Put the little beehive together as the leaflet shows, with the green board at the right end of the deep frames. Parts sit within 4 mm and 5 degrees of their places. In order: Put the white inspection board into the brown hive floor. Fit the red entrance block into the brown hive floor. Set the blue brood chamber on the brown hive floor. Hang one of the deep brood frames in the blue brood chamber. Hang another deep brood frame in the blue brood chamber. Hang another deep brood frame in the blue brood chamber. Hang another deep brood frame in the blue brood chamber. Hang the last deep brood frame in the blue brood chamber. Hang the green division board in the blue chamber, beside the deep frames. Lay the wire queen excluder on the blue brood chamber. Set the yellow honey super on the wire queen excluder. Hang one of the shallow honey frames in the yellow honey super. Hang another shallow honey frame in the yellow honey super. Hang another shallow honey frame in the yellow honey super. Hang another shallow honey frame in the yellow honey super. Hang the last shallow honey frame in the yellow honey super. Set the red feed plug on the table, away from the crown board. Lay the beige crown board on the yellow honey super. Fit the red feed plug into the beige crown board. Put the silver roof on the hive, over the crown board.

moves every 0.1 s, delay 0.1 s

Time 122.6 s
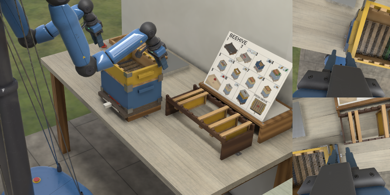C533 R527772744533592523557501418028e439745699 L440767794522596517562500421032e358745765

R537539498501501497500 L446513494496496504500
R536540499502500497500 L446514495496496504500
R535539500502500496500 L446514495497497504500
R530534499 L446513494497497504500
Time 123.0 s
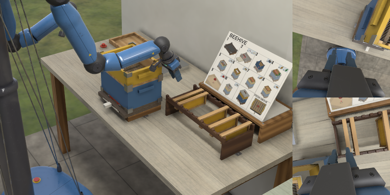C533 R544789743536590525556500417028e448741700 L417772792516598513566499425032e339748760

R523526499501500498500 L446512494497496504500
R513514499 L447511494497496504500
R503505499 L447511494496496504500
R499501500 L446511494496496504500
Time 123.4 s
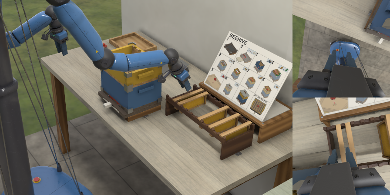C533 R554800743539588526556500417028e456738702 L393778789510599509570499428032e320747751

L446511494497497504500
L446511494497497504500
L448511494497496504500
L456509495498497503500
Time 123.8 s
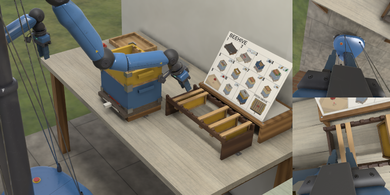C533 R554800743539588526556500417028e456738702 L369783787504600503574499432032e306741736

L465507496498498503500
L480503498
L494501500
hold
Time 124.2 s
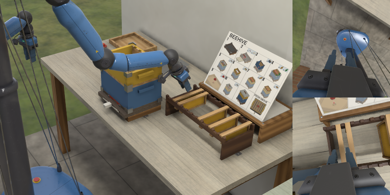C533 R554800743539588526556500417028e456738702 L354786786501600500576499435032e307736721

hold
R500513500
R500527500500501500500
R500530500
